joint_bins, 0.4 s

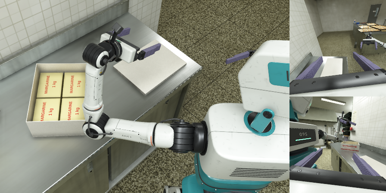R joints 51 32 -32 87 -44 88 -55, 415 -45 1145, -40 91 -7, 91 39 -14, 128. L joints 36 68 39 109 -71 100 -1, 382 386 1318, 74 -56 -37, -59 -81 5, 128. Torso joints 373. Camera -408 436 2042, 59 -7 -81, 1 -100 9

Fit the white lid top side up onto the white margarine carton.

128 128 128 128 128 128 128 255 147 132 54 53 146 124 44 255 128
